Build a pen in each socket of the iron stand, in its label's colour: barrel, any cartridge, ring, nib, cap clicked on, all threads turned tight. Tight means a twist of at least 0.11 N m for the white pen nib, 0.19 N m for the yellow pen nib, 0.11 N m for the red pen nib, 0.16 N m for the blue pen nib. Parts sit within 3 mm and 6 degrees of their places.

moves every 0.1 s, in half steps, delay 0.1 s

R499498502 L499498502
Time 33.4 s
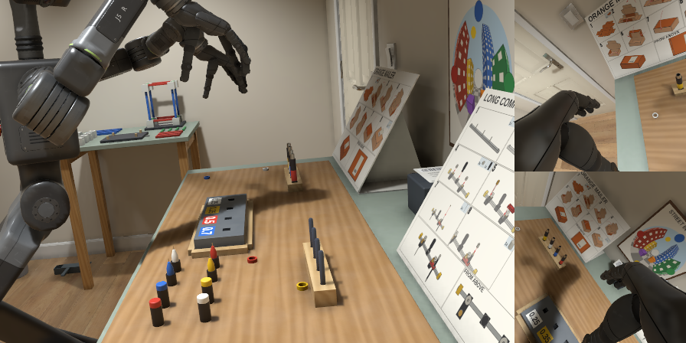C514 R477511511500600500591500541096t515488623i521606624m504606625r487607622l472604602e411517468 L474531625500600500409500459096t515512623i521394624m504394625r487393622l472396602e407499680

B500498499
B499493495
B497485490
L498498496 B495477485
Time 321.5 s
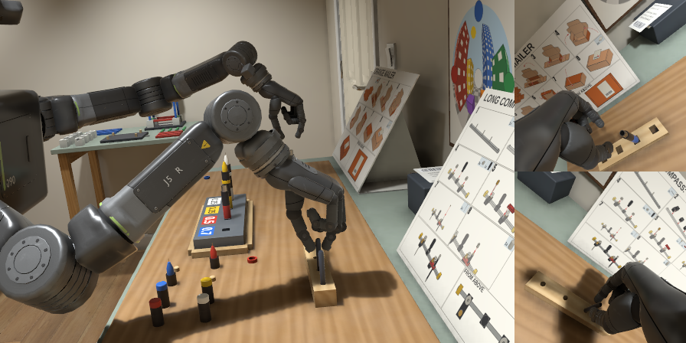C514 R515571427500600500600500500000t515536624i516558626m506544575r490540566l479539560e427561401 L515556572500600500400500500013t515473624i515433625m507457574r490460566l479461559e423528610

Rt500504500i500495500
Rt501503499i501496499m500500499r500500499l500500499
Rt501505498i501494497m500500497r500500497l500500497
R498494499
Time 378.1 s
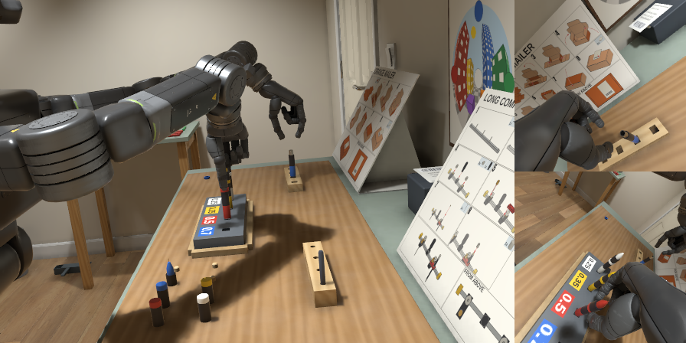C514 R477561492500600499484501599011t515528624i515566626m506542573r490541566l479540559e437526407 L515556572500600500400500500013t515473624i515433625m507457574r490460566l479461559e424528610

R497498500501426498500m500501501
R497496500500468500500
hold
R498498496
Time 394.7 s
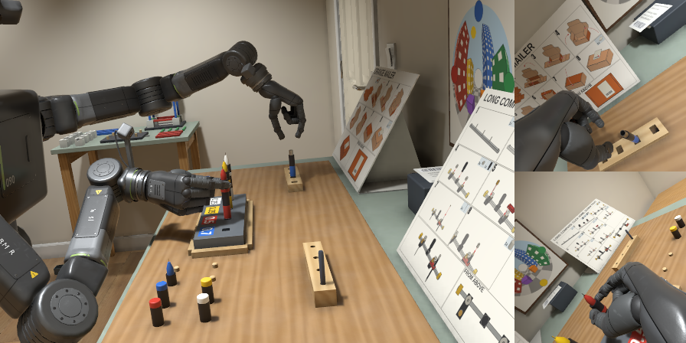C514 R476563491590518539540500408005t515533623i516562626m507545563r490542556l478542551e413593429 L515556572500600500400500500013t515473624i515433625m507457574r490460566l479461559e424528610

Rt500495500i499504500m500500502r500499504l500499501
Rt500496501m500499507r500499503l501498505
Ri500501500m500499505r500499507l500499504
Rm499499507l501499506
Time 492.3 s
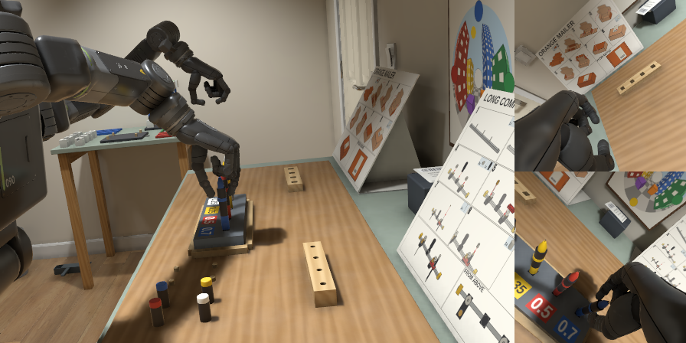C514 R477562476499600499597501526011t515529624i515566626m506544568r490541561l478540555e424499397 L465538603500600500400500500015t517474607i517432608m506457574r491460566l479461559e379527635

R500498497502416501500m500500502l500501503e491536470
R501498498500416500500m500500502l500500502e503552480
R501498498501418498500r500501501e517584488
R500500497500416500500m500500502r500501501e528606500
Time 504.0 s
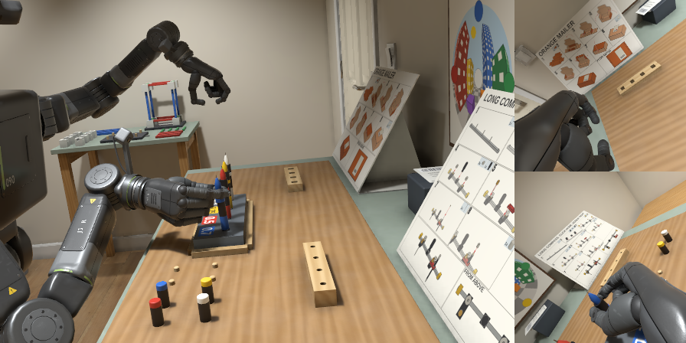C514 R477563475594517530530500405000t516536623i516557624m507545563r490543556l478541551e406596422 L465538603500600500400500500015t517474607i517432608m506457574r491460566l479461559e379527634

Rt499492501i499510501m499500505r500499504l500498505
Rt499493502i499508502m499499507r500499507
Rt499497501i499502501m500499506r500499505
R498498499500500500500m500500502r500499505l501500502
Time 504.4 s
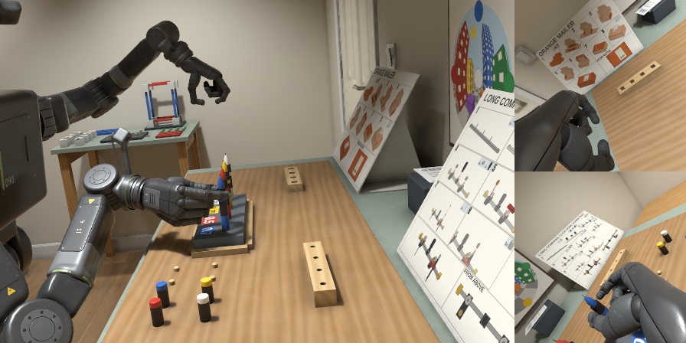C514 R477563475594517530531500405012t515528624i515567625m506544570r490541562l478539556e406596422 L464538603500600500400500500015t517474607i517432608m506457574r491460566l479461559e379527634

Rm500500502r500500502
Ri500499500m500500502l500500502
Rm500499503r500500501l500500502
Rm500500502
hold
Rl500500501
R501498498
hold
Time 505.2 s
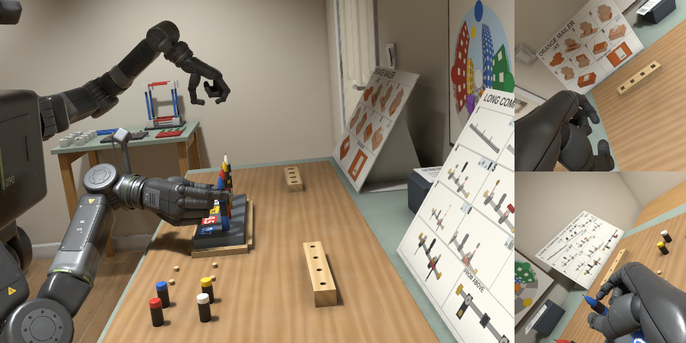C514 R477563475594517530531500405011t515528624i515565625m507544574r490540566l478539559e406596422 L464538603500600500400500500015t517474607i517432608m506457574r491460566l479461559e379527634

hold
R500498497
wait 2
R498500493496468502500t500499500i500501500
R498500490495434503500e462460365
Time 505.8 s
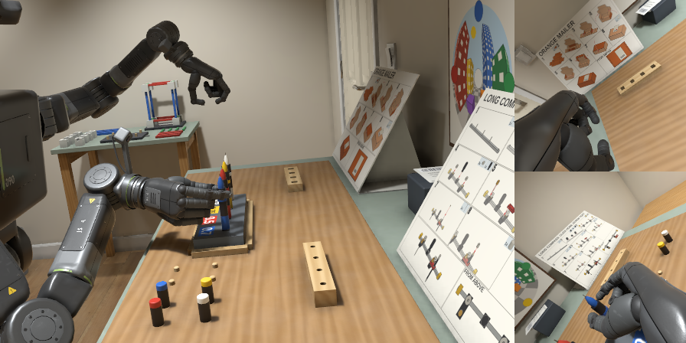C514 R477563475594517530531500405011t515528624i515565625m507544574r490540566l478539560e406596422 L464538603500600500400500500015t517474607i517432608m506457574r491460566l479461559e379527635

R499502489493418505500i500501500e456428328
R502500494493416505500t500499500e459400334
R503500500495414506500
R504500501495416506500
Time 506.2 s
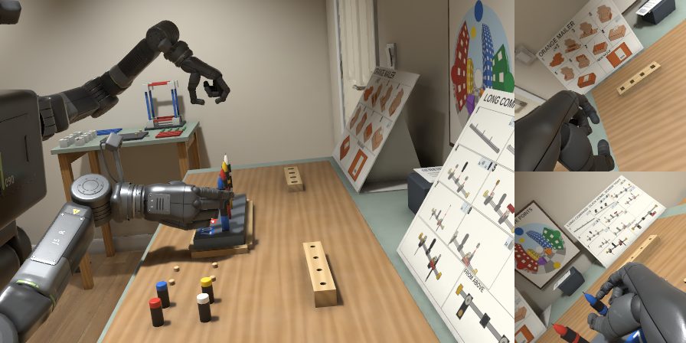C514 R477563476567522571573498431013t515527624i515566625m507544574r490540566l478539560e399584393 L464537602500600500400500500015t517474607i517432608m506457574r491460566l479461559e379526634

R506496499496430505500
R505496497496444505500
R504498498496450505500
R505496497499462502500
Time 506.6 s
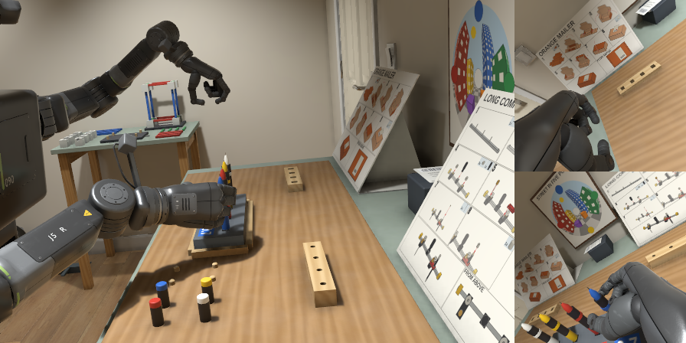C514 R476564478525527593597499475013t515527624i515566625m506544574r490540566l478539560e397562375 L464538603500600500400500500015t517474607i517432608m506457574r491460566l479461559e379526635

R505494494500480500500
hold
hold
hold
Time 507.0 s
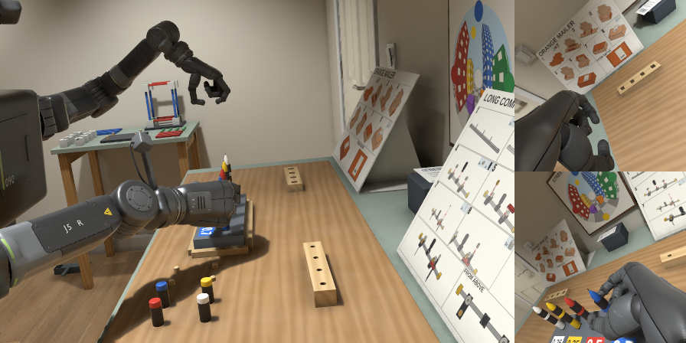C514 R476564478508527596600500492013t515527624i515566625m506544574r490540566l478539560e400551372 L464538603500600500400500500015t517474607i517432608m506457574r491460566l479461559e379526635

Rt500505500i500495500
hold
Rt500505500i500495500
Rt500505500i500495500
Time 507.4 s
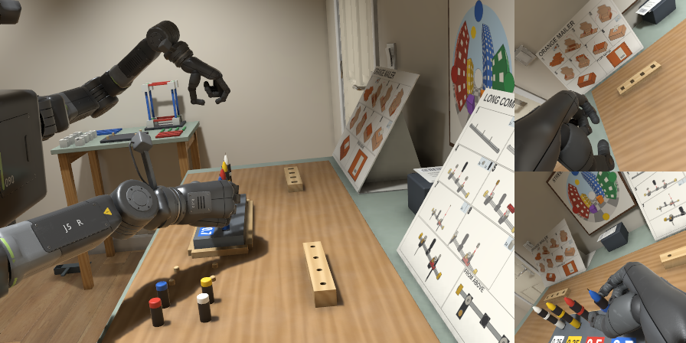C514 R476564477508528596600500492007t515531624i515562626m506544574r490540566l478539560e400551372 L464538603500600500400500500015t517474607i517432608m506457574r491460566l479461559e379526635

Rt500504500i500495500
Rt500504500i501494500
Rt500505500i501494500
Rt500505500i501494500
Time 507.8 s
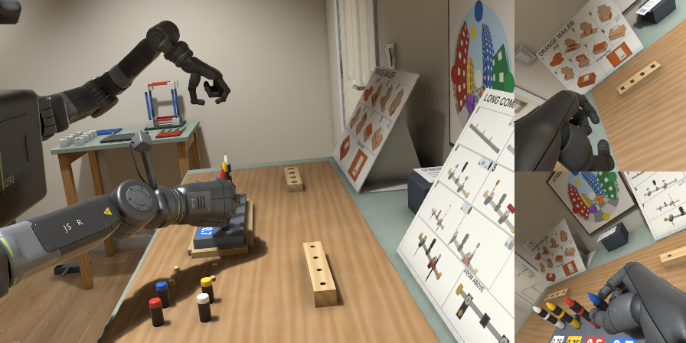C514 R476563477508528596600500492000t515536624i516557626m506544574r490540566l478539560e400551372 L464538603500600500400500500015t517474607i517432608m506457574r491460566l479461559e379526635

Rt500501499i500497499
Rt503523490i505475488m500500498r500500498l501500499
Rt507542474i510457470m500500497r500500497l501500497
Rt510552460i514451455m500500497r500500497
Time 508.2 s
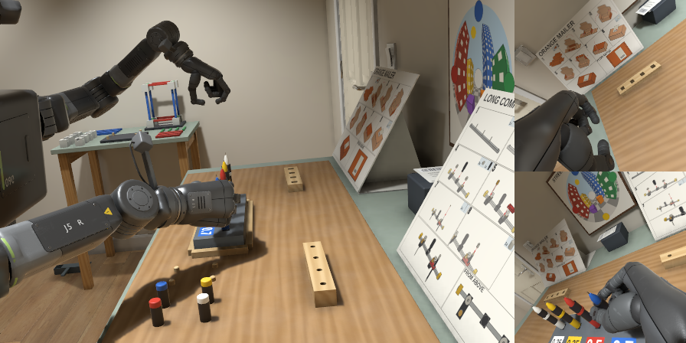C514 R476564478508528596600500492000t515540623i517551625m506544573r490540565l479539559e400551372 L465538603500600500400500500015t517474607i517432608m506457574r491460566l479461559e379526635

Rt509548462i512456459m500500497r500500497l501500497
Rm500500497r500500497
Rt510543465i512454459m500500497r500500497l501500498
Rt510541467m500500497r500500497l500500498
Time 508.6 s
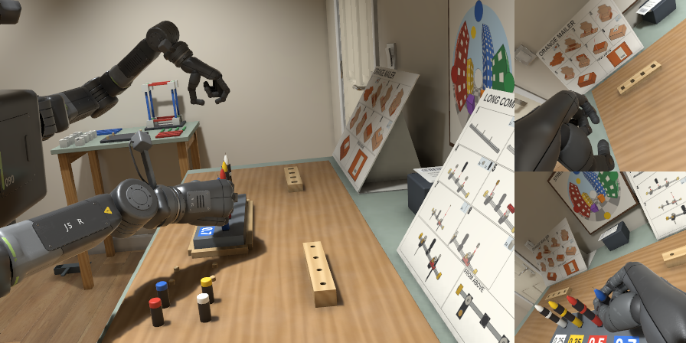C514 R476563479507528596600500492000t513548620i517553624m507544569r490540562l479539555e400551372 L464538603500600500400500500015t517474607i517432608m506457574r491460566l479461559e379526635

Rm500500497l500500498
Ri508461472m499495504r500501498l500500498
Ri508462473m499499509
Rm499502512
Rt511540467m500502512
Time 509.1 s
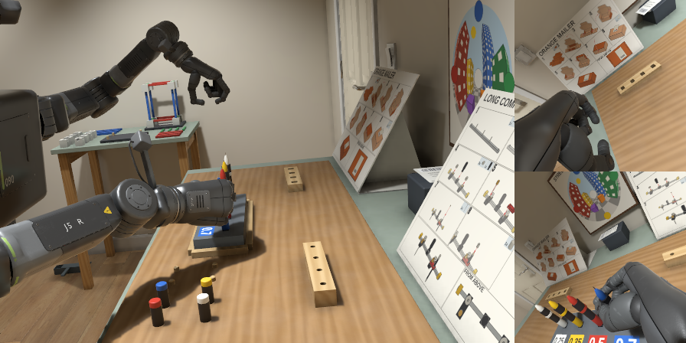C514 R476563479507527596600500492000t513548620i517554624m506541572r490541559l479539553e400551372 L464538603500600500400500500015t517474607i517432608m506457574r491460566l479461559e379526635

Rm500503513
Rm500507515
Rm499508515
Ri508460473m499509515
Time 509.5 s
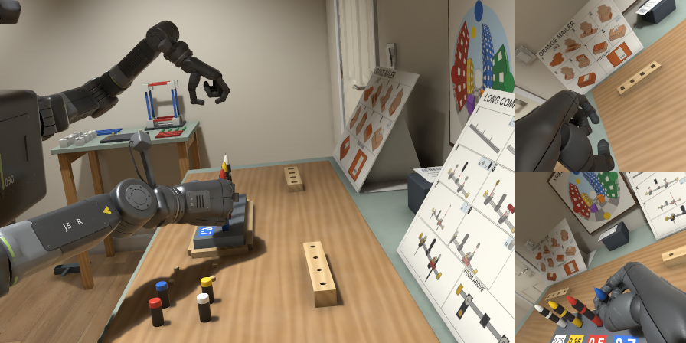C514 R476563478507528596600500492000t514549619i517555624m506541578r490541558l479539553e400551372 L464538603500600500400500500015t517474607i517432608m506457574r491460566l479461559e379526634

Rm498510515
hold
Rm497508514
Rm497507513
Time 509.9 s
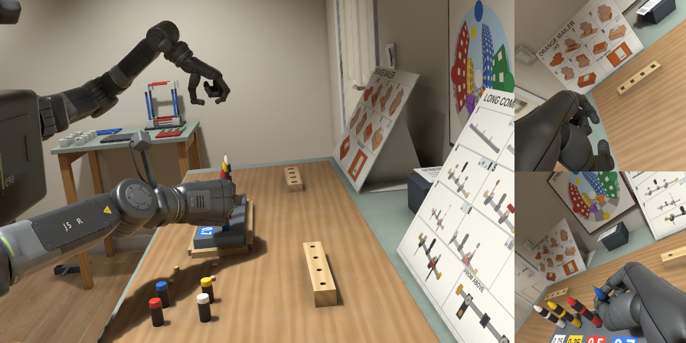C514 R476563478507528596600500492000t514549620i517556624m509544581r490541558l479539553e400551372 L464538603500600500400500500015t517474607i517432608m506457574r491460566l479461559e379526635

Rm497505512
Rm498504511
R503500497501508498500m497502510
R506498502501524498500m498501510
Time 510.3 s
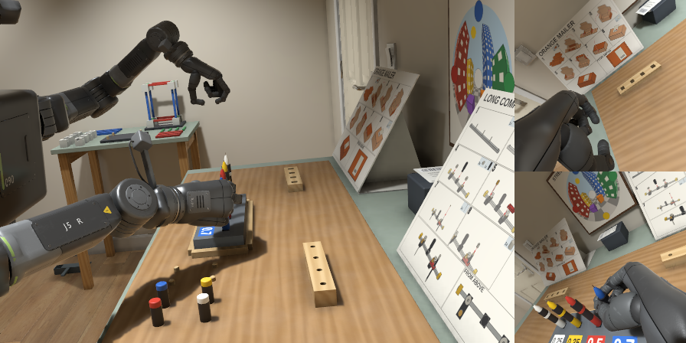C514 R476564478507528596600501492000t515549620i517556624m506544581r490541558l479539553e400551372 L464538603500600500400500500015t517474607i517432608m506457574r491460566l479461559e379526635

R505498504501536498500m499500509
R502498501501540498500m499499508
R502498501501542498500m501500509e501568537
R503498500501542498500m502501509
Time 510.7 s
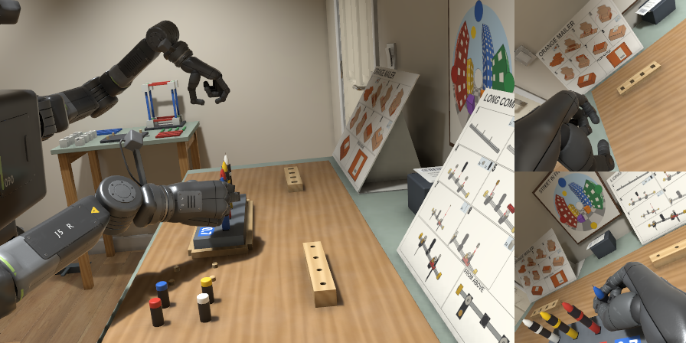C514 R477564478527528592596500472000t516548620i517555624m504542581r490541558l479539553e398564377 L464537603500600500400500500015t517474607i517432608m506457574r491460566l479461559e379526635

R501498498501542498500m502502510
R501498498501542498500m502504512
R500498497503542500500m500506513
R500498497503540500500m498508514
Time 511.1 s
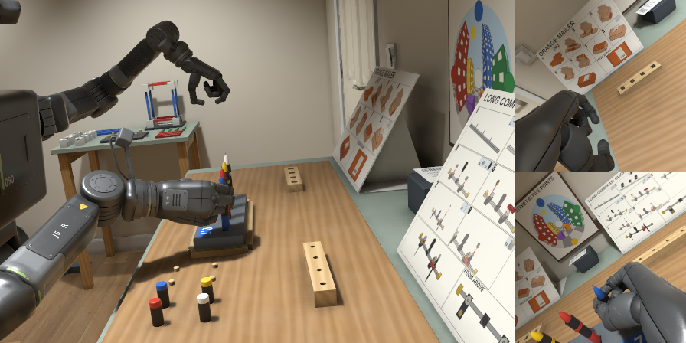C514 R478564478552528581584499446000t516548620i517556624m507541581r490541558l479539553e400576386 L464538603500600500400500500015t517474607i517432608m506457574r491460566l479461559e379526635

R500498497501540498500e528548571
R500500497501542498500
R503498497501542498500
R503498497500542500500m499498507e529528579
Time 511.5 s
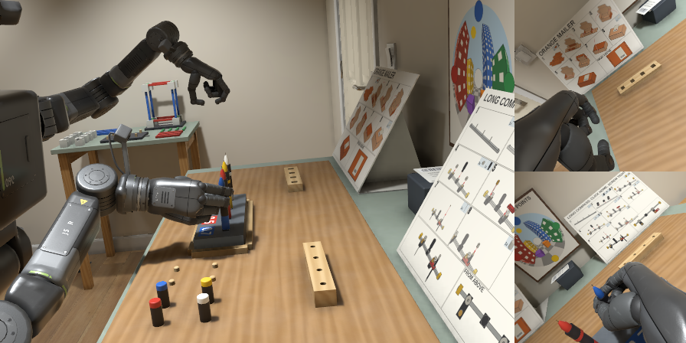C514 R478563478572528564566500425000t516548620i517556624m507542582r490541558l479539553e405586400 L464538603500600500400500500015t517474607i517432608m506457574r491460566l479461559e379527635

R501498496500542500500m498497506
R500498497500542497500e514530588
R500498497501542496500i508461474m498497506e500540602
R500498497501542498500t507541466m499499508e493538605
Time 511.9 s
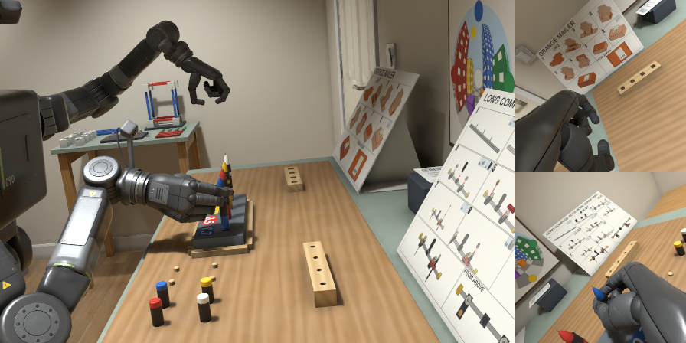C514 R479564478586529541543500410000t517547620i517554623m505541582r490541558l479539553e410592417 L464538603500600500400500500015t517474607i517432608m506457574r491460566l479461559e379526634

R500498497501534498500m501501510
R500498497
hold
hold
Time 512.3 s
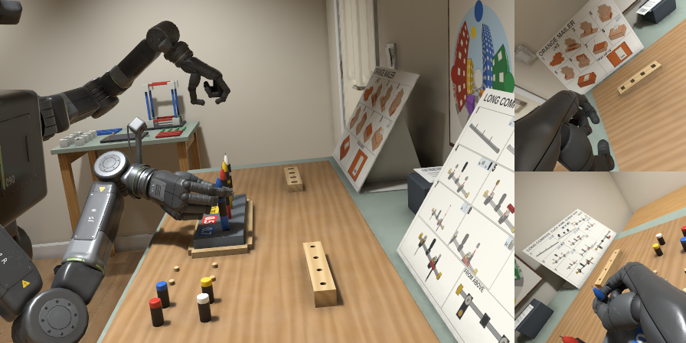C514 R479563477593528522523500403000t517547620i517553623m505539582r490541558l479539553e409597432 L464538603500600500400500500015t517474607i517432608m506457574r491460566l479461559e379527634

Rt503523486i503479490m500501506
Rt500499500i500501501m500501501
Rt500498499i500503501
Rt500498499i500503500
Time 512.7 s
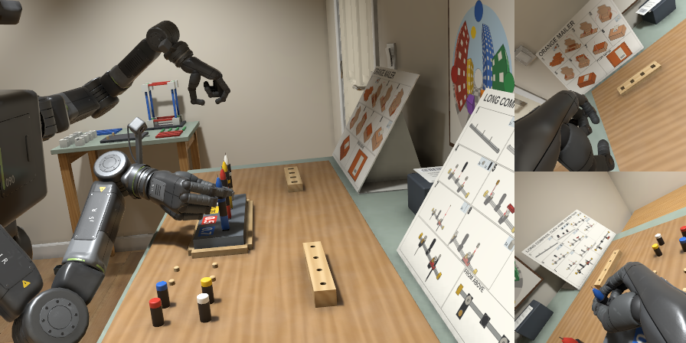C514 R479563477594528522522500403000t516544621i517556625m506539581r490541558l479539553e409597432 L464538603500600500400500500015t517474607i517432608m506457574r491460566l479461559e379527634

Rt500499499i500502500
Rt500499499i499503500
Rt500488502i499509501m500501499r500500502l500500502
Rt499484503i498509501m500503495r500498503l500501504
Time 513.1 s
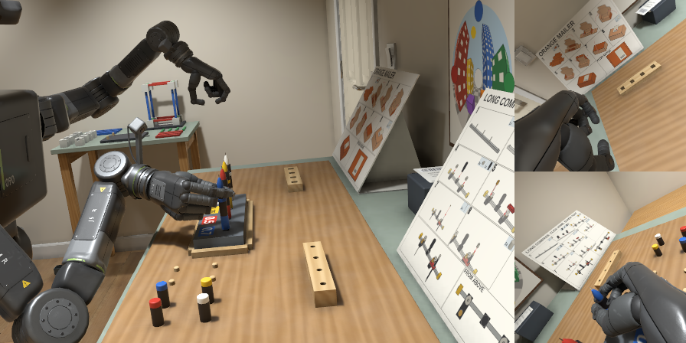C514 R479563477594528521522500402000t516541620i517559625m506540582r490541558l479539553e409597432 L464538603500600500400500500015t517474607i517432608m506457574r491460566l479461559e379527634

Rt499486503m500502496r500499506l500500504
Rt499494502i499504501
Rm500500498l500500502
Rr500500502l500500502
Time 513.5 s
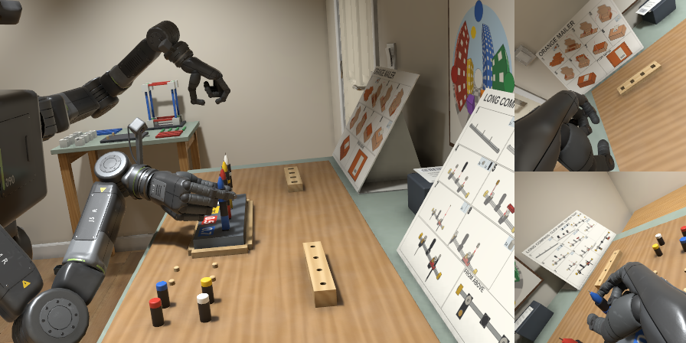C514 R479563477594527521522500403014t515526624i516568626m506542577r490540564l479539557e409597432 L464538603500600500400500500015t517474607i517432608m506457574r491460566l479461559e379527634

Rr500501501
Rm500501499
Ri499500500l500500501
R498494499m500501499
R500468497
R500436497499498502500
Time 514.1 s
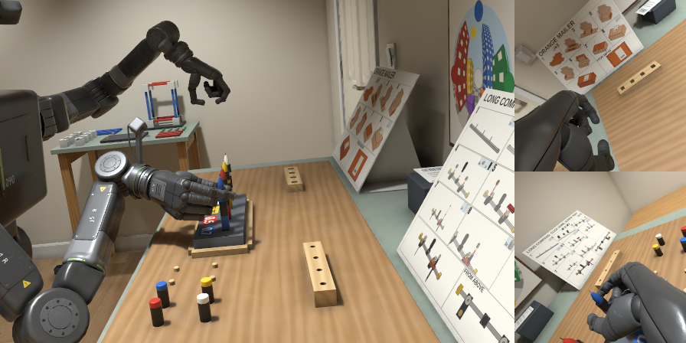C514 R479563477594528522522500403015t515526624i515569626m506543575r491541566l478539559e409597432 L464538603500600500400500500015t517474607i517432608m506457574r491460566l479461559e379527634

R499408494490490510500e557458518
R500396487478478518500e570440505
R500400462470468525500e561440485
R497420436465462528500e537462486
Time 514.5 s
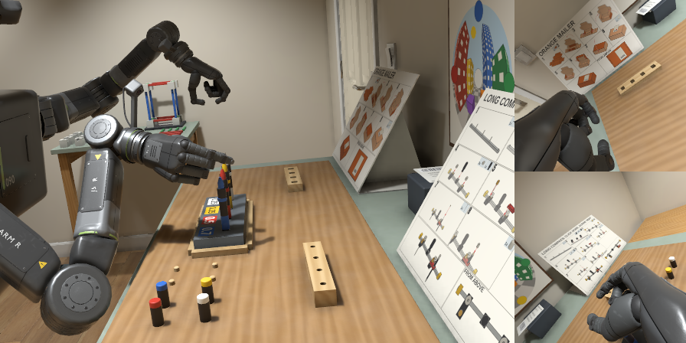C514 R479545476588538528533492406015t515526624i515569626m506544575r491541566l478539559e419589435 L464538603500600500400500500015t517474607i517432608m506457574r491460566l479461559e379526634

R494462415463460530500e507486459
R492506404462460531500
R492532398461460530500
R492542401461460530500
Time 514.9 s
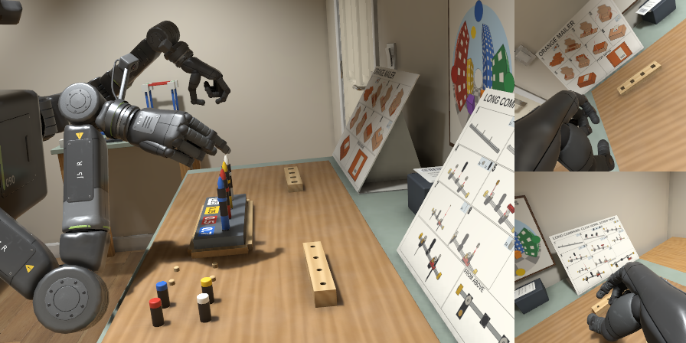C514 R478541459568563536560480423015t515526624i515569626m506544575r491541566l478539559e422584426 L465538603500600500400500500015t517474607i517432608m506457574r491460566l479461559e379527634

R494546405462458531500
R494546408462460531500
R494546408463460530500e441472391
R494546408463460530500e436458387
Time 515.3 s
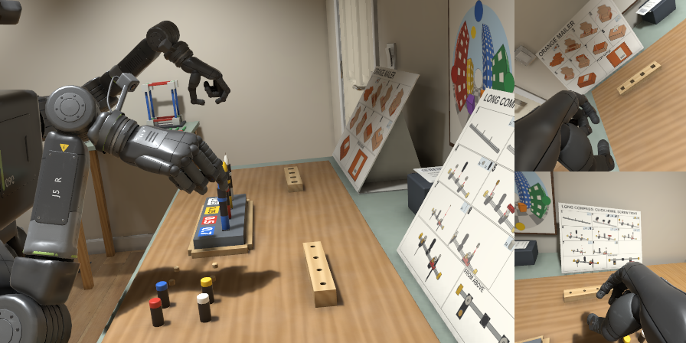C514 R476551439542585532583477450015t515526624i515569626m506544575r491541566l478539559e412584405 L464538603500600500400500500015t517474607i517432608m506457574r491460566l479461559e379527635

R493548407462460531500e441456404
R493550410462460531500
R495554417463460530500
R496560425466462529500
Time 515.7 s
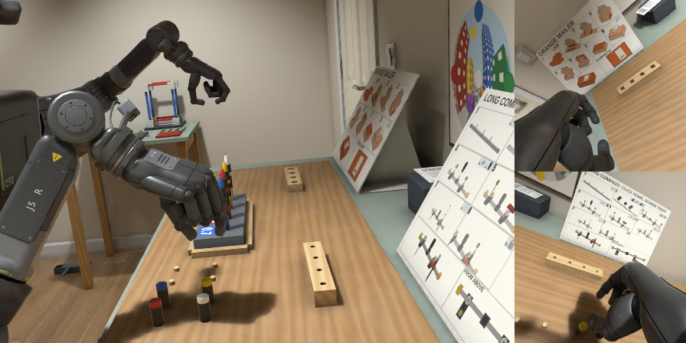C514 R474562420516598516597488480015t515526624i515569626m506544575r491541566l478539559e401576386 L464538603500600500400500500015t517474607i517432608m506457574r491460566l479461559e379527635

R497560443474470523500
R496554466483482512500
R497534485491492505500
hold
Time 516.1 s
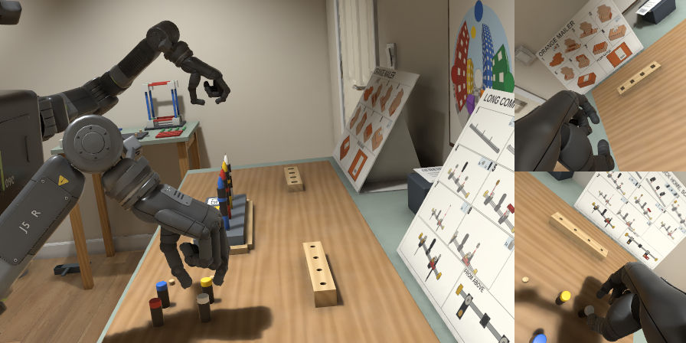C514 R473574409501600501600499500015t515526624i515569626m506544575r491541566l478539559e394572379 L464538603500600500400500500015t517474607i517432608m506457574r491460566l479461559e379527635

hold
R500498500
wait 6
R498514499
R498530499
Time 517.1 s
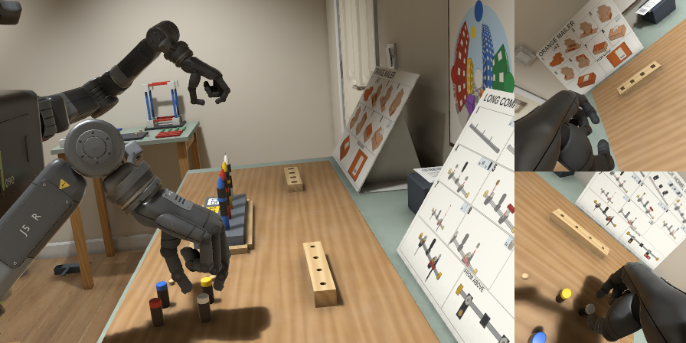C514 R473574409501600500600499500015t515526624i515569626m506544575r491541566l478539559e394572379 L464538603500600500400500500015t517474607i517432608m506457574r491460566l479461559e379527635

R497534500
R497526500
R499514502
R500504500
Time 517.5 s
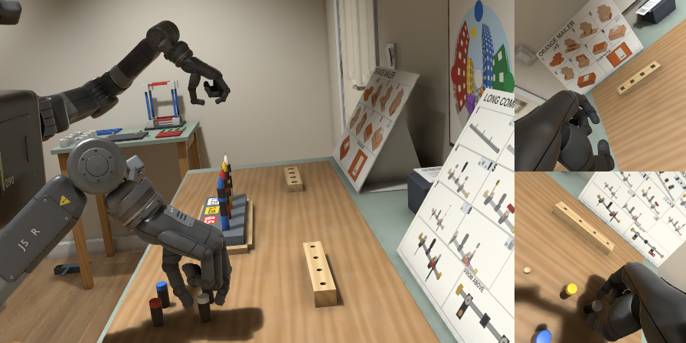C514 R473580409501600500600499500015t515526624i515569626m506544575r491541566l478539559e390575380 L464538603500600500400500500015t517474607i517432608m506457574r491460566l479461559e379527635

hold
hold
Rt500504500i501493500
hold
Ri501493500
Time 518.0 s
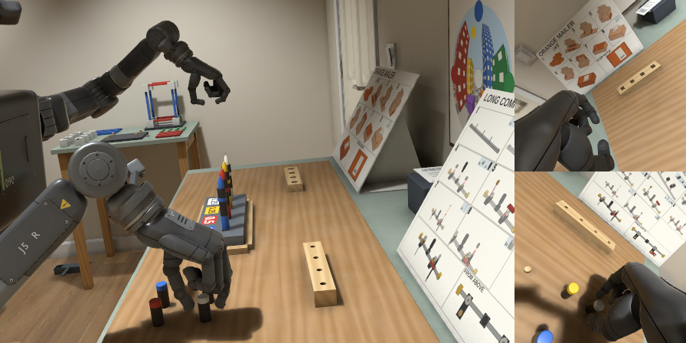C514 R473581409501600500600499500013t515527624i515567626m506544575r491541566l478539559e390575380 L464538603500600500400500500015t517474607i517432608m506457574r491460566l479461559e379527635

Rt500503500i501493500
Rt500503500i501494500
Rt500503500i501493499
Rt500502499m500500499
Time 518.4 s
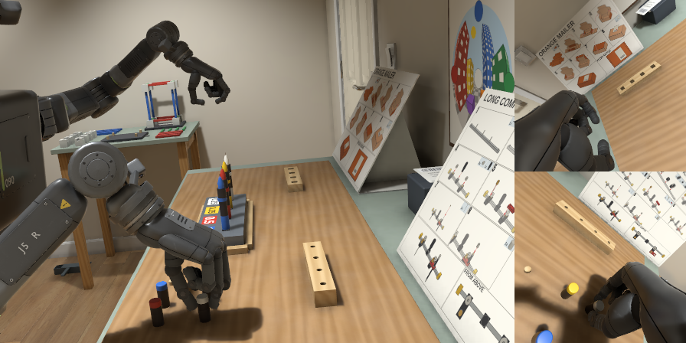C514 R473581409501600500600499500006t515531624i516559627m506544575r491541566l478539559e390575380 L464538603500600500400500500015t517474607i517432608m506457574r491460566l479461559e379527635

R498500499t501507498i501491497m500500497r499500498l501500498
R499482502r500500497
R497448503t501509498i501491497m500500497r500500497l501500497
R498420519m500500497r500500497
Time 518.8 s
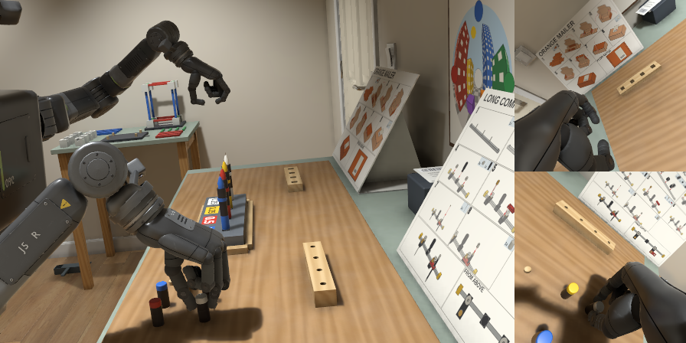C514 R473580409501600500600499500005t515531624i517557626m506544572r490541564l479539558e391575380 L464538603500600500400500500015t517474607i517432608m506457574r491460566l479461559e379527635

R495408542t501508498i501491497m501500497r500500497l500500498e562454503
R492416571m501500497r500500497l500500498e562440499
R489434591e561432498
R489456604m500500497r500501498l500501498e562436506
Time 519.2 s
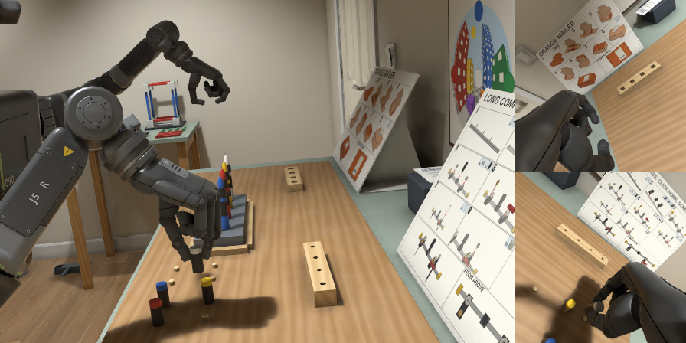C514 R472563417501600500600499500004t515531624i517557626m507544569r490540560l479540555e402566380 L464537603500600500400500500015t517474607i517432608m506457574r491460566l479461559e379526635

R488468608e563442517
R488472611e567442528
R490474612m500501498r499501499l500501499e570438538
R492474612e571434546
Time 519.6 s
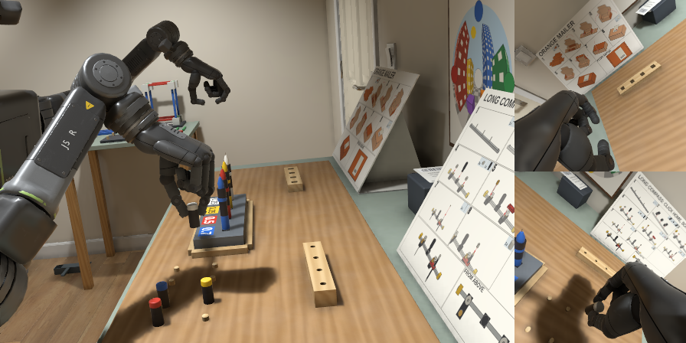C514 R470556439501600499600499500004t515531624i517556626m507544566r490541559l479541553e415553383 L464538603500600500400500500015t517474607i517432608m506457574r491460566l479461559e379527635

R497472613e571428555
R500472612e566422561
R502474609e558418565
R505472612e552412573
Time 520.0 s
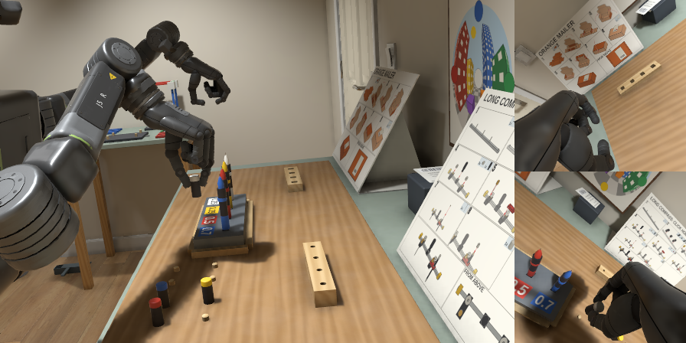C514 R469551463500600499600500500005t515531624i517556626m507545564r490542558l478541553e429539394 L465538603500600500400500500015t517474607i517432608m506457574r491460566l479461559e379527635

R509474610e544410579
R512472610e535406584
R516472608e528420589
R518472609e527446601
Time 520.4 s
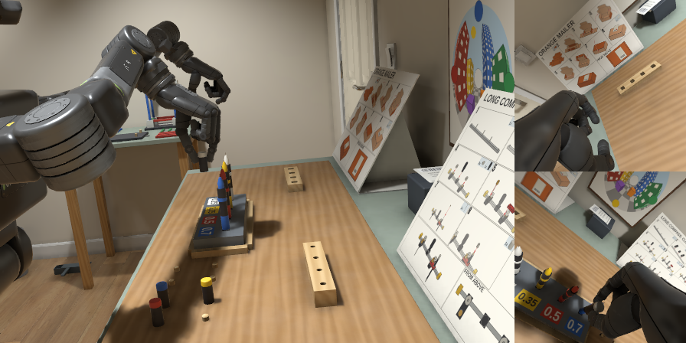C514 R471546486500600499600500500005t515531624i517556626m507545564r490542558l478541553e438520410 L465538603500600500400500500015t517474607i517432608m506457574r491460566l479461559e379527635

R519474607e523464608
R519478607e511454604
R519486607e504460601
R515502589
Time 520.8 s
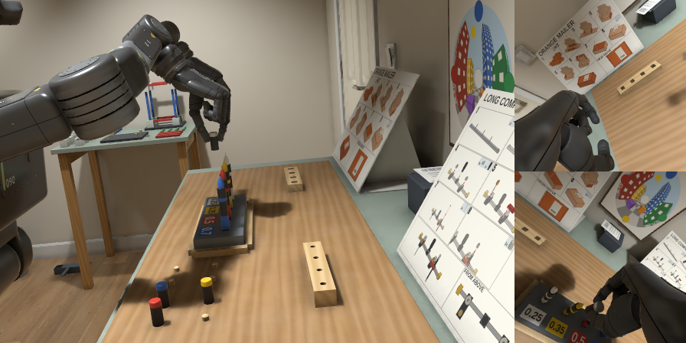C514 R475541509500600499600500500005t515531624i517556626m507545564r490542558l478541553e442510431 L465538603500600500400500500015t517474607i517432608m506457574r491460566l479461559e379527634

R511528560
R506536528
R502520507
hold
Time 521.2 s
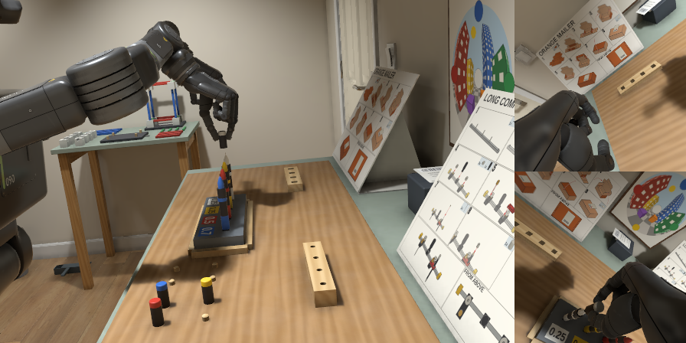C514 R477545523500600499600500500005t515531624i517556626m507545564r490542558l478541553e443510444 L464538603500600500400500500015t517474607i517432608m506457574r491460566l479461559e379526634

hold
R496498499
hold
hold
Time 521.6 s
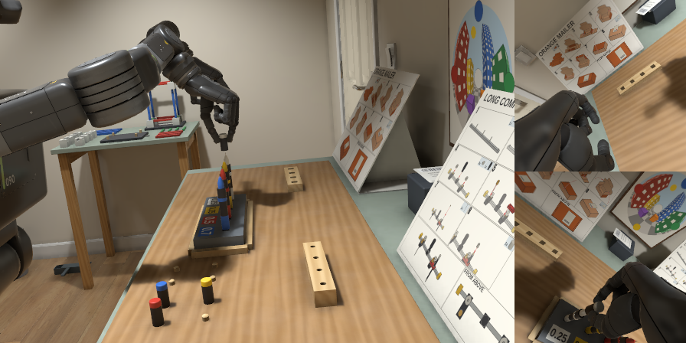C514 R478546523500600500600500500005t515531624i517556626m507545564r490542558l478541553e443510445 L464538603500600500400500500015t517474607i517432608m506457574r491460566l479461559e379526634

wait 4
R497496497
hold
hold
hold
R498498496
R499498494
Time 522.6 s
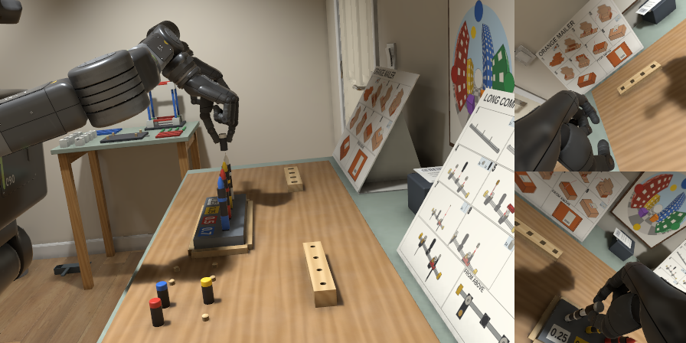C514 R477546523500600500600500500005t515531624i517556626m507545564r490542558l478541553e443510444 L465538603500600500400500500015t517474607i517432608m506457574r491460566l479461559e379526634

R499500494
R500504497
R498508499
R498510499i500493498
